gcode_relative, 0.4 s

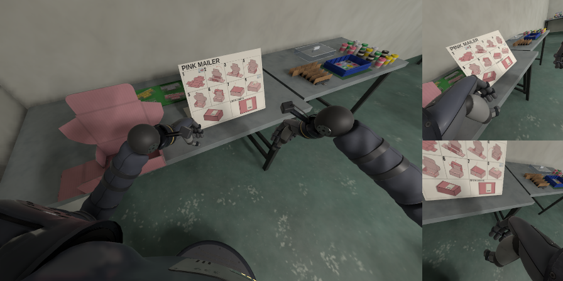R 532 -98 131, -15 31 -94, 99 1 -16, 31, tips 15 24 124, 21 70 125, 4 70 125, -12 71 122, -28 73 109. L 458 167 145, 24 -41 -88, -97 -14 -19, 17, tips 15 -31 124, 21 -63 125, 4 -63 125, -13 -63 122, -28 -65 109. Base. Head 16 51. Camera 119 21 586, 61 18 -77, 28 -96 0

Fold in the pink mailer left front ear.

T1 G91 G1 X0.5 Y0.6 Z0.1 A0.0 B0.0 C0.0 S31.4
T2 G91 G1 X0.0 Y0.0 Z0.0 A0.0 B0.0 C0.0 S16.5
M100 (base) 9.0 0.0 0.0
